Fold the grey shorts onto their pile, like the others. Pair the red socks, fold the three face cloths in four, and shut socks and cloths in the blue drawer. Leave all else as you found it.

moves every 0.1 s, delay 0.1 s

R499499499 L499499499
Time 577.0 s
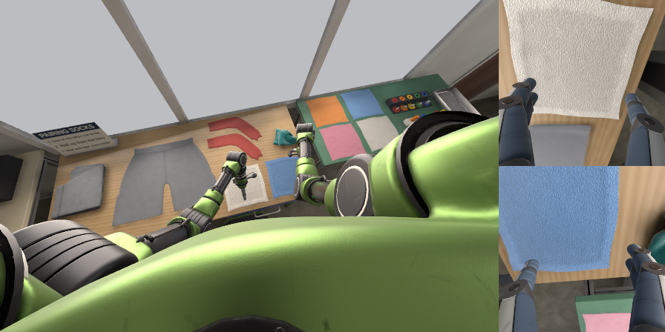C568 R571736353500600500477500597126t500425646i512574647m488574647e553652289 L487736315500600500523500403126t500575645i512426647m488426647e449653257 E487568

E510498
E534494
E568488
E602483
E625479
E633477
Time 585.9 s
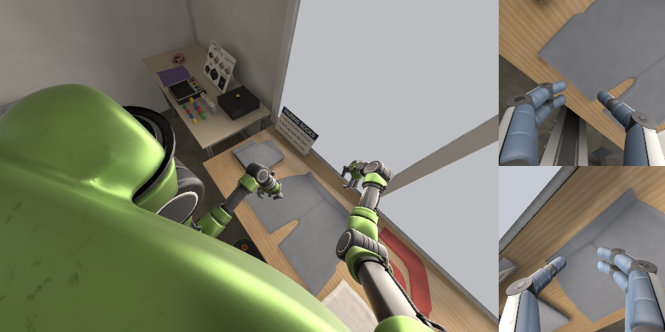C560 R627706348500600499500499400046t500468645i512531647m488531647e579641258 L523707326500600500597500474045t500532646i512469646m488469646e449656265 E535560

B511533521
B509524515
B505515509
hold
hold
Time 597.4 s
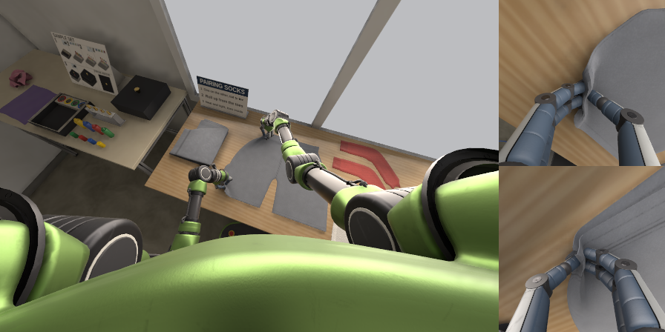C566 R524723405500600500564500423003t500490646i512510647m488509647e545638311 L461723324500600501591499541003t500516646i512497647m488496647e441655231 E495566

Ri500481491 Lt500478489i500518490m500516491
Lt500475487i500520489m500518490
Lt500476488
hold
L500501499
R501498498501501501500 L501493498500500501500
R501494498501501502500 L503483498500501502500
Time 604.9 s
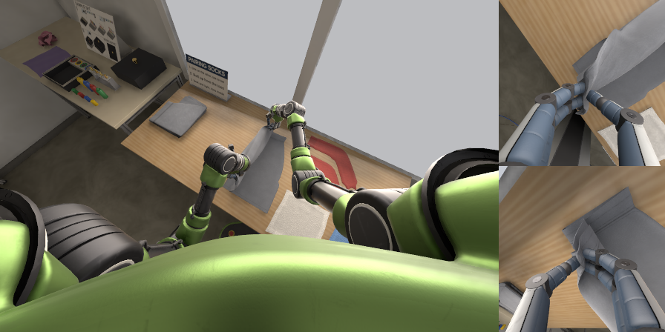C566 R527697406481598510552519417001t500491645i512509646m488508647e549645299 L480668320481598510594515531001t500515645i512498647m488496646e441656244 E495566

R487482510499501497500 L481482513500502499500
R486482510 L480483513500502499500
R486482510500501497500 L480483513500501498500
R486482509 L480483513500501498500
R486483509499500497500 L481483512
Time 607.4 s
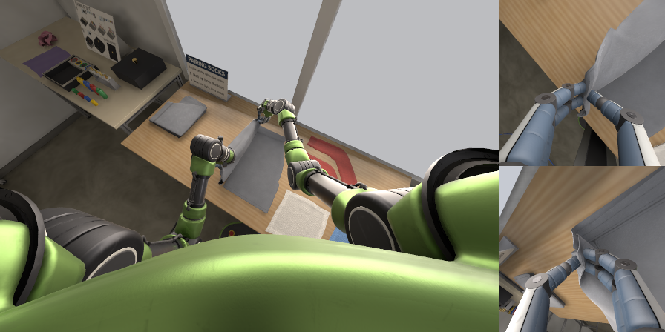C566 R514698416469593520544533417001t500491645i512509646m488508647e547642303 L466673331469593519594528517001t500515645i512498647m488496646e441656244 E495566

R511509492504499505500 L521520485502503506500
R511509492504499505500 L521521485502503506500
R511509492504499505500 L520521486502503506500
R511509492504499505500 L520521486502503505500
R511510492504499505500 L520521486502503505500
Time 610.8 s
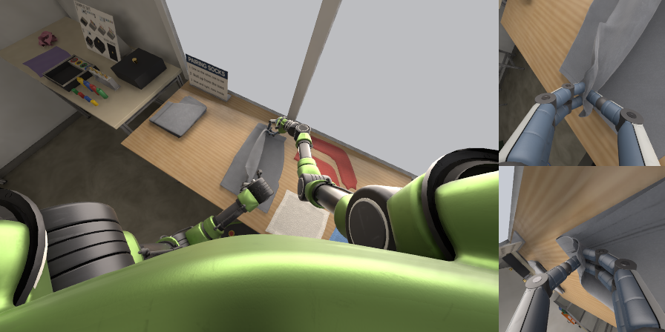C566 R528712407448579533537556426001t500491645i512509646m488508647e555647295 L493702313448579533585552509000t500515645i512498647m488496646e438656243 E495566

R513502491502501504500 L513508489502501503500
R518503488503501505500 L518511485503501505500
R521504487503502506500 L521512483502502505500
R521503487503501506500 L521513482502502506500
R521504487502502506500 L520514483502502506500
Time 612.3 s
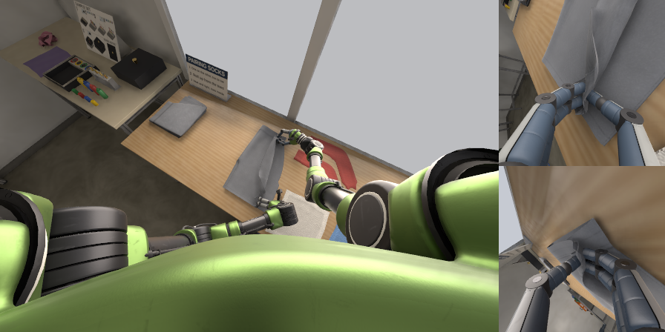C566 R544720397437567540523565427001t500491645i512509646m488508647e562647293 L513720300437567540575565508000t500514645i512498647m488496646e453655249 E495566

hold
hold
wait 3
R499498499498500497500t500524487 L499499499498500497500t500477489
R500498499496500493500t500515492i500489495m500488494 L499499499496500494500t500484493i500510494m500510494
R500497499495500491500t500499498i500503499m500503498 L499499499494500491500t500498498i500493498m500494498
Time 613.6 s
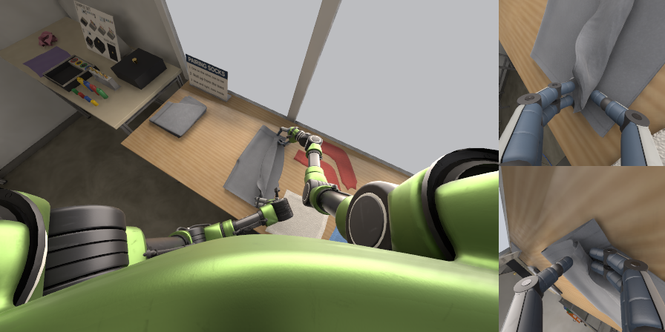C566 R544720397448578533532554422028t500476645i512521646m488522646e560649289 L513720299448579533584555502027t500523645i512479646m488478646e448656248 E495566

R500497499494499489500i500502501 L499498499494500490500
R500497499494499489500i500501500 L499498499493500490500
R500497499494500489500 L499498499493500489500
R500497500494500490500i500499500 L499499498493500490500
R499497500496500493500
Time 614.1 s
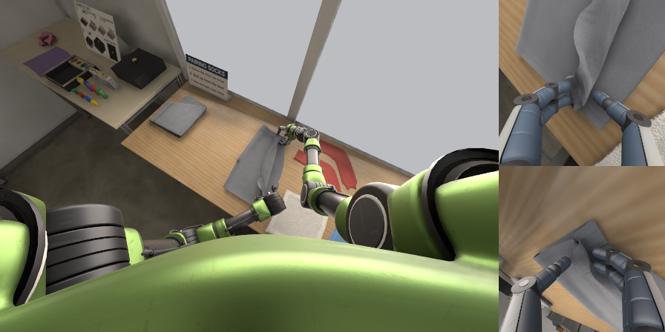C566 R545719397461589525541541418032t500475645i512524646m488524647e557650288 L513719299461589524591541497030t500524645i512476647m488477647e442656246 E495566

L499499499498499496500
hold
L500499499
L500499499500500500500
hold
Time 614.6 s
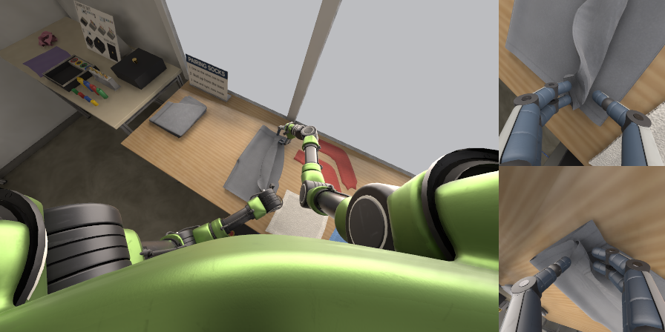C566 R545719397465591522543536417031t500475645i512523647m488524647e557650289 L514719299465591522593536497030t500524645i512476647m488477647e441656245 E495566

hold
R497494497498498495500 L499500499498501497500
R494488496495496490500 L499499499496502495500
R491483495494494486500 L498499499495502493500
R490481495493494485500 L498498500494502492500
R491480495493494485500 L498499500494502491500
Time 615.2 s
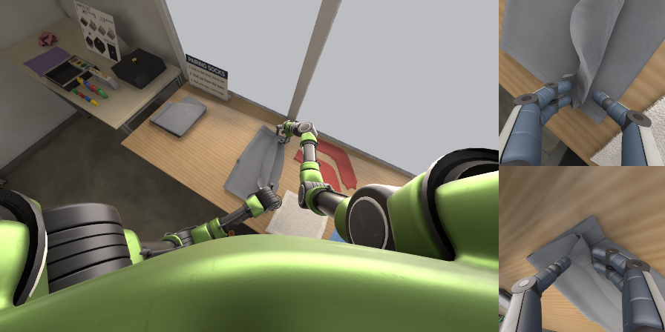C566 R543715396476596515551526418031t500475645i512523647m488523647e555650289 L514719298472594518595530493030t500524645i512477647m488477647e439656244 E495566

R491481495492494485500 L499499500494502491500
R489486494492494485500 L499499500495502492500
R486492492491493485500 L499498500495502492500
R484496490490493485500 L499499500496501493500
R483498490490493486500 L498499500495501493500
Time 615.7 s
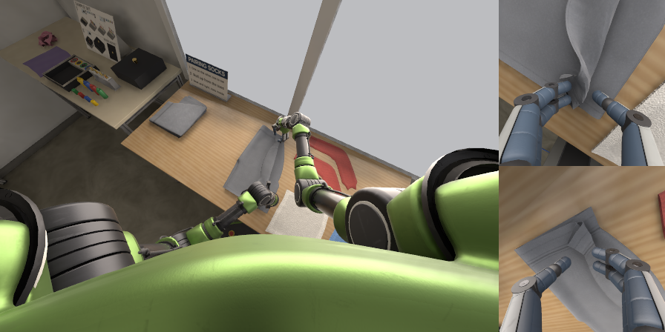C566 R540711394494600504561507421031t500475645i512523647m488523647e552649291 L514719299482598511598519489030t500524645i512477647m488477647e438656243 E495566

R482499490490493486500 L498500500495501493500
R482499489490492486500 L498499500495501492500
R482499490490492486500 L498500500496501492500
R483499489490492486500 L499500500496501493500
R483499489490493486500 L499500500496502493500
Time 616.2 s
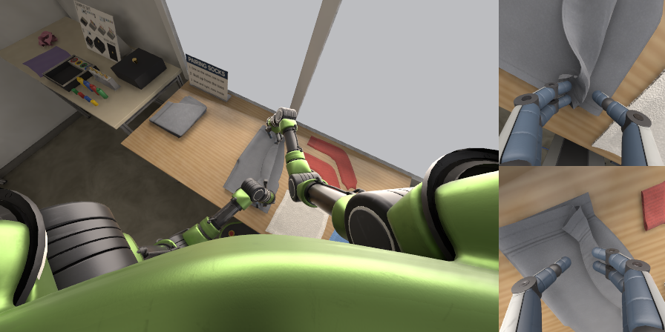C566 R533711389514599490568483428031t500475645i512523647m488523647e547647296 L513719299493600505599508487030t500524645i512477647m488477647e436656241 E495566

R484500489491493486500 L499500500495502493500
R488507491492495488500 L499500500494502491500
R493515493494497491500 L499501500493502489500
R498521494496499494500 L499501500492502487500
R501522495497500495500 L500502500493503487500
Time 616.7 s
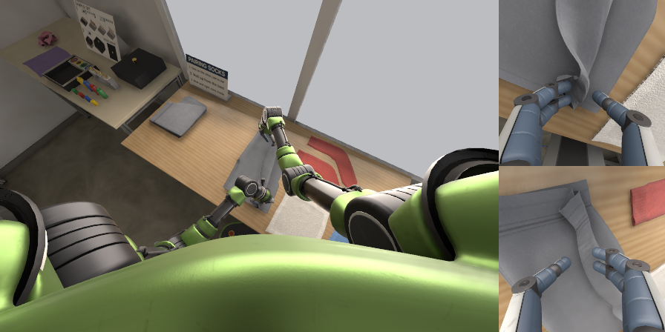C566 R529714386532593480568463437031t500475645i512523647m488523647e541643302 L514719299507600496598493484030t500524645i512477647m488477647e436656239 E495566

R505516493 L504501498494502490500
R508508491499500498500 L508501495
R511502490 L511500493498499498500
R513500489 L512500492499498499500i500501499
R514500489 L512499492499498499500
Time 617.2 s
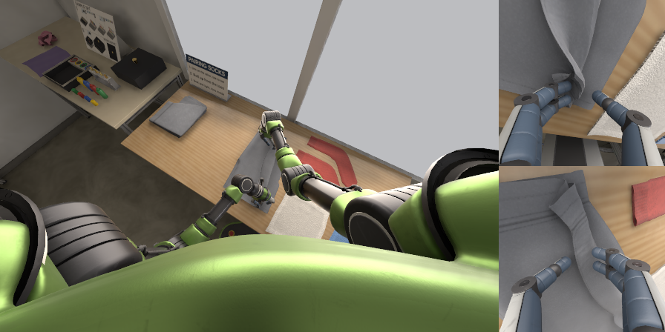C566 R532718383535591478567460437031t500475645i512523647m488523647e541643301 L516720298515598490597483483030t500524645i512477647m488477647e437656239 E495566

R513499489 L512499493
R513500489 L512499493499499498500
R513499489 L512499493499498498500
R513499489500500501500 L512499492
R513498489501500502500 L512498492499497499500
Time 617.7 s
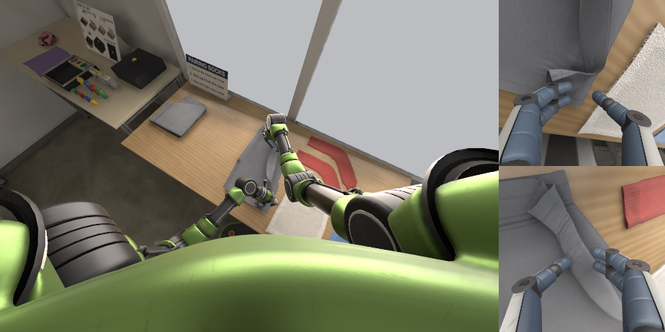C566 R537719379535591478567460437031t500475645i512523647m488523647e544646296 L521719295517598489597481486030t500524645i512478646m488477647e437656240 E495566

R513497490502500502500 L511498492499497499500
R513497490502500502500 L511498492498497499500
R513496490502500502500 L510498493498497499500
R513497490501500502500 L510498493498497499500
R513497490501500503500 L510498493499497499500
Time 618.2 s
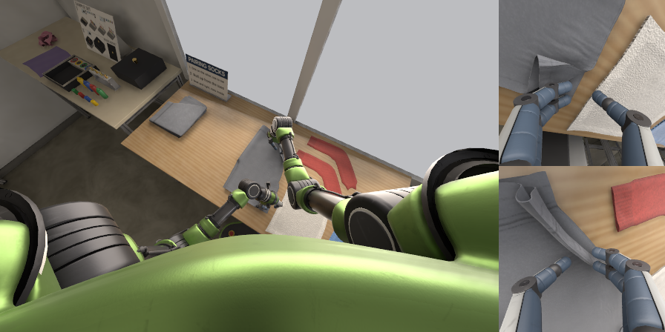C566 R542718375532593481568464437031t500475645i512523647m488523647e546649290 L525719292519597488597480490030t500524645i512478646m488477647e437656241 E495566

R513496490502500503500 L510497493499497499500
R513489492504500507500 L507489492499496499500
R514482494507500510500 L505479492498495498500
R514476496509500514500 L502471491497494498500
R514475497509500514500 L501470492497494498500
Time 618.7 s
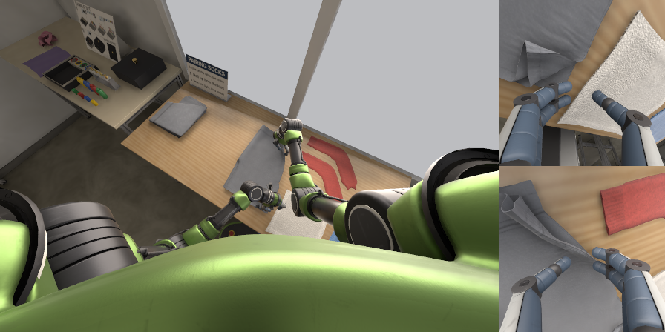C566 R547714372523596486571473435031t500475645i512523647m488523647e550652283 L529715290521597487598478496030t500524645i512478646m488477647e436656240 E495566

R510481498507500511500 L500478494
L500488496
hold
hold
hold
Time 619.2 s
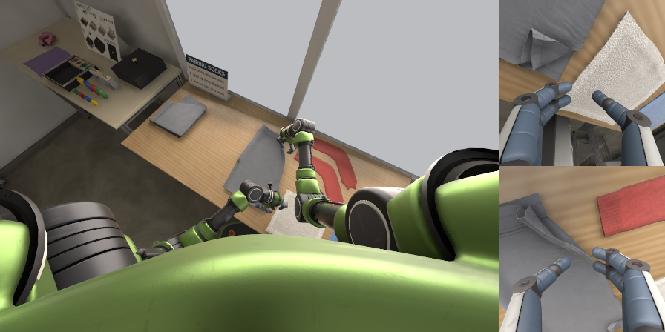C566 R550709372512599493573486433031t500475645i512523647m488523647e552653278 L529708288523596485597477501030t500524645i512478646m488477647e434656239 E495566

hold
L500499499
hold
R500500499
L500499500
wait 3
R499500504502499502500t500495500i500505500m500505500 L497500502502506502500t500505500i500495500m500496499
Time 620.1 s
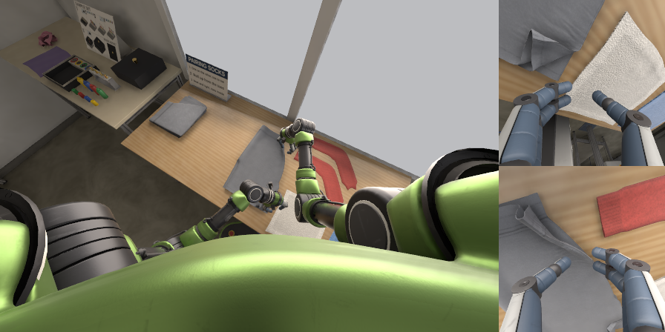C566 R550709372512599493573486433031t500475645i512523647m488523647e552653278 L529708288523596485597477501030t500524645i512478646m488477647e434656239 E495566

R498501510504498505500t500488500i500512500m500512500 L495501505505513504500t500513500i500486500m500487499
R498502515505498507500 L493502508506518506500t500514500i500485500m500486500
R498502517505498508500i500508500 L492502509507520506500
R498502517505498508500 L492502510507521507500
R498501517506497508500 L491502509508521507500
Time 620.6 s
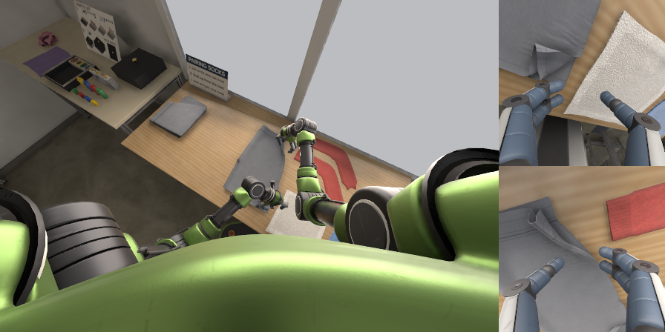C566 R549710377505600498576495435054t500464645i512534647m488535647e553652281 L527709291515598488597483481058t500538645i512463646m488463647e438656243 E495566

R498502516506497508500 L492502509508521507500
R498501516506497508500 L491502509507520507500
R497501517506497508500 L492502509507520507500
R497502517506497508500 L491502509507520507500
R498502516506498508500 L491503509507521507500
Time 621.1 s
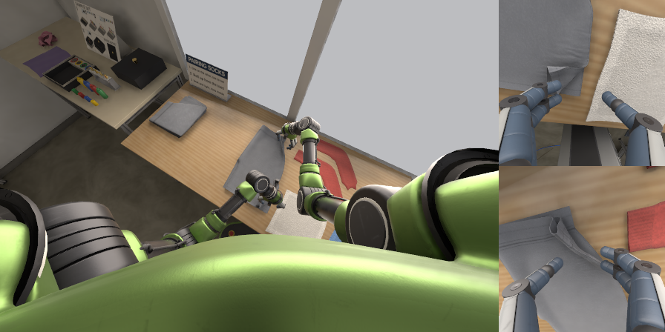C566 R549711384495600505578507438055t500463645i512535647m488535647e555651284 L524710295504600495589494455059t500539645i512462646m488463647e442656246 E495566

R498502517506498508500 L491502509507521506500
R498501516506498508500 L491502509508521507500
R497502516506497508500 L491502508508520507500
R498501517506497508500 L491502508508520507500
R497502517506497508500 L491503508507520507500
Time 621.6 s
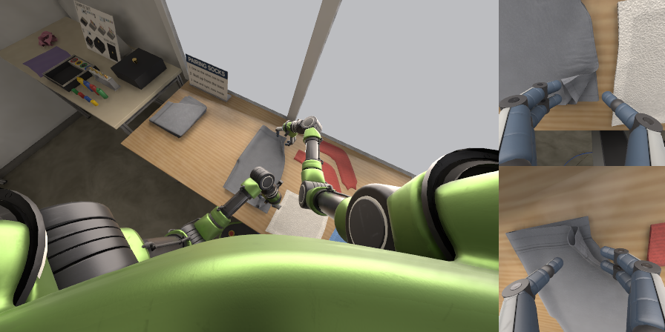C566 R548712391483598512578521442055t500463645i512535647m488535647e557650289 L520711299495600506572508431059t500539645i512462646m488463647e446656250 E495566

R497502517506498508500 L491503509507520507500
R498504515505498507500 L492504508507519506500
R499511511504499505500 L494513506505514505500
R500520506 L496523502
R501528501 L498531500501503501500
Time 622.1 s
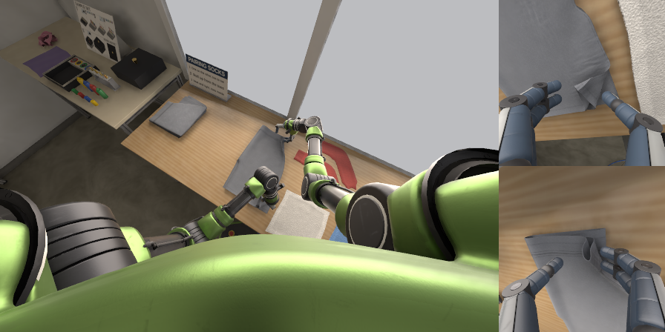C566 R547714398472594519577534446055t500463645i512535647m488535647e559646296 L516714303489598519549522416059t500539645i512462646m488463647e448656251 E495566

R502530499 L499532498
R506523497 L501523492
R510512496 L503513484
R514509494 L504508478
R517508494i500508502m500507502 L505507475t500507502
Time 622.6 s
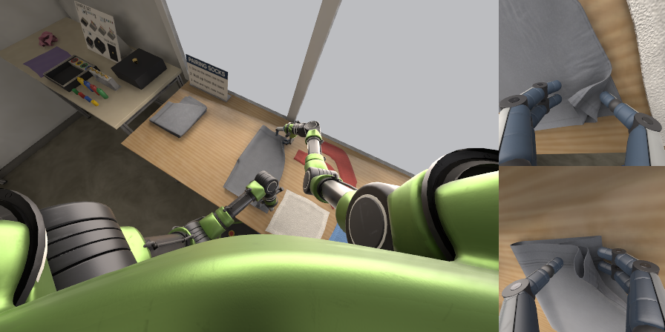C566 R549722399472594520577534446048t500463645i512528645m488528645e561644300 L518722302490598519548522415052t500532644i512462646m488463647e448656252 E495566

R518507493i500511503m500511503 L506506474t500511503
R518506492i500514503m500514503 L506505472t500515503
R517506491i500516503m500516503 L506505472t500519503
R517506492i500518503m500518504 L506505471t500522503
R516506492i500520503m500519504 L505505471t500524502
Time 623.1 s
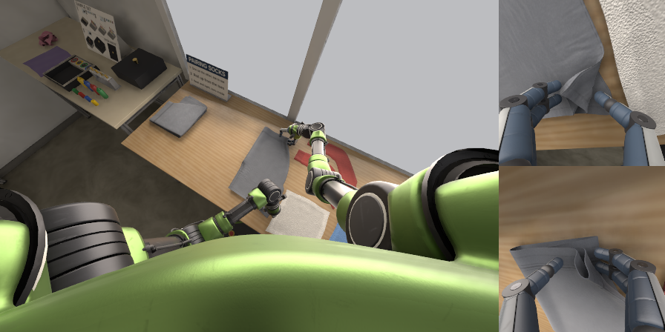C566 R555722397472594519577534446046t500463645i512526645m488527645e563645299 L521722293490598520549522415048t500527644i512462646m488463647e447656249 E495566

R516506494i500521503m500520503 L505505471t500526502
R517507494i500521502m500521502 L505505470t500527501
R517506495i500522502m500521502 L505503471t500529501
R516499495i500522502m500520502 L504493473t500531500
R515490496i500521501m500519502 L502482476t500531500
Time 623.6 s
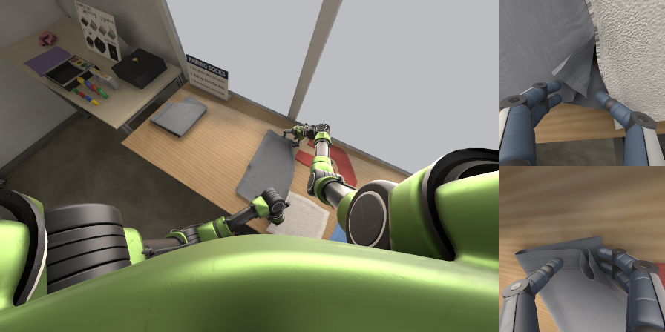C566 R560722394472594518577534445052t500463645i512532646m488533646e565645298 L524722284490597520549522416052t500531645i512462646m488463647e445656248 E495566

R513482496i500519501m500517502 L502472479t500527499
R509478495i500512500 L504465485t500499500
R505480496i500497500m500500499 L502473489t500483501
R502487496i500486500m500488499 Lt500481501
Ri500485499m500486498 Lt500487500
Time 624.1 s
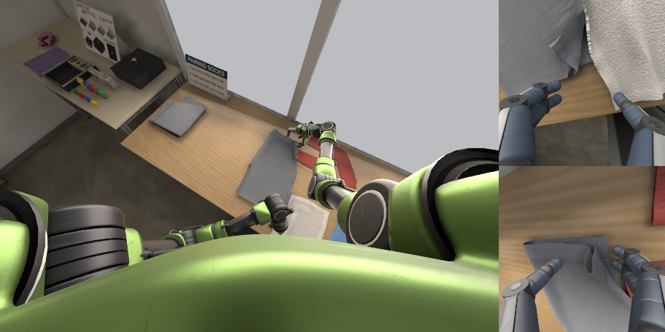C566 R564715392472594519577534446069t500463645i512549647m488549648e565647293 L524712275489597519548522415069t500549646i512462646m488463647e442656245 E495566

Rm500489499
Ri500495499
hold
hold
R499498499
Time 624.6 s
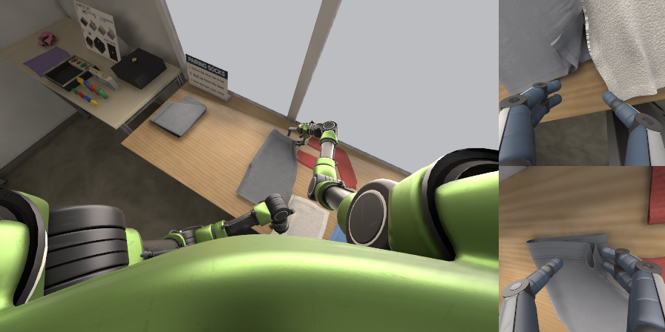C566 R564714392472594519577534446056t500463645i512536646m488536647e565647293 L524711275489598519548522415060t500540646i512462646m488463647e442656246 E495566

hold
L498500499
hold
R499499500
hold
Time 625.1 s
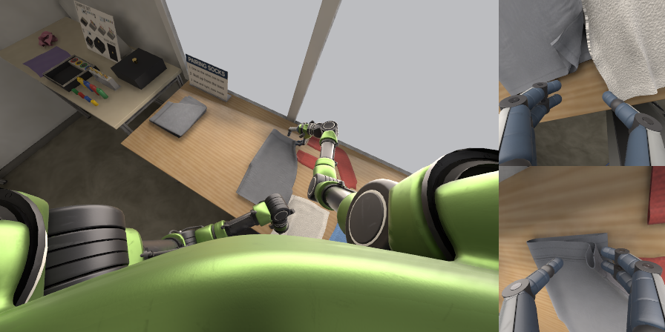C566 R564714392472594520577534446056t500463645i512536646m488536647e565647293 L524711275489598519548522415060t500540646i512462646m488463647e442656246 E495566

hold
hold
R499497499 L499498499
R499492499e500492501 L499493499e500493500
R499484499e500484501 L500485499e501485500
R499475499e500476501 L500476499e501477500
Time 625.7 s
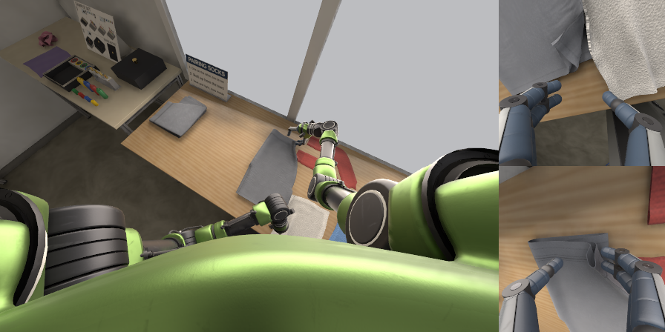C566 R564714392472594519577534446056t500463645i512536646m488536647e565647293 L524711275489598519548522415060t500540646i512462646m488463647e442656246 E495566

R499468499e500473500 L500469499e501473500
R499466498e500472500 L499467499e500472500
R499467498e500471500 L499467499e500472500
R499470499e500471501 L499470499e500472500
R499471499e501471501 L499471499e500472500
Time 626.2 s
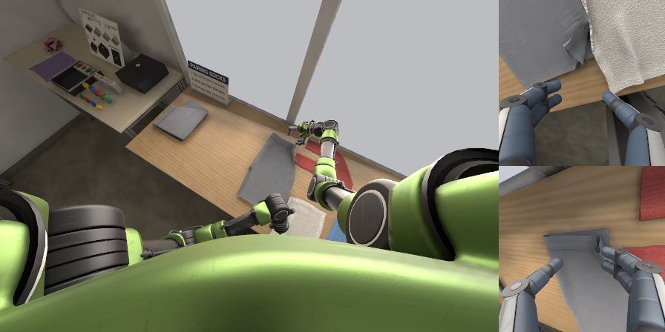C566 R564712392472594520577534446056t500463645i512536646m488536647e565648293 L524710275489598519548522415060t500540646i512462646m488463647e442658246 E495566

R499471499e501471502 L499472499e500472500
R499471499e501471501 L499471499e500472500
R499471499e501471501 L499472499e500472500
R499474499e501471502 L499474499e500472500
R500479499e501472503 L499480499e500473500
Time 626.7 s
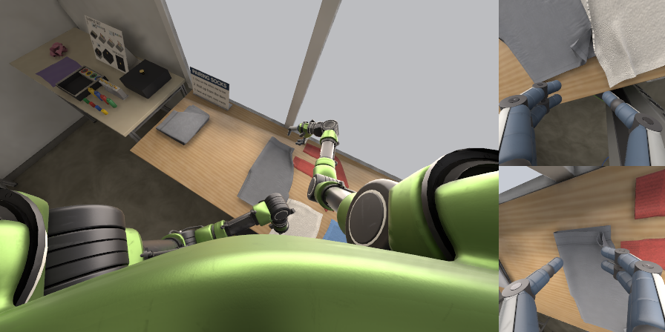C566 R564712392472594519577534446056t500463645i512536646m488536647e565648293 L524710275489598519548522415060t500540646i512462646m488463647e442657246 E495566

hold
hold
R499498499
hold
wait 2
L499499498 B501501499
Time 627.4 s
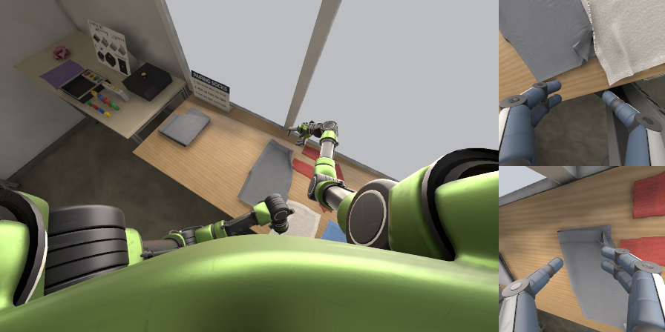C566 R564714392472594520577534446056t500463645i512536646m488536647e565647293 L524712275489598519548522415060t500540646i512462646m488463647e442656245 E495566

B502504494
B506511483
B510519469
B515527456
B519533445
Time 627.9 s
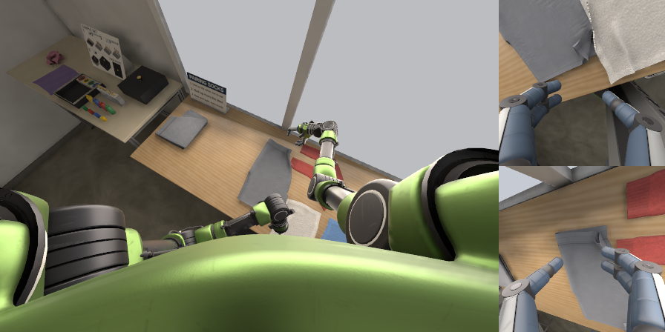C566 R563714393472594520577535447056t500463645i512536646m488536647e563647294 L523711276489597519548522415060t500540646i512462646m488463647e440656246 E495566

B523539436
B526543428
B528546423
B530547419
B530548418
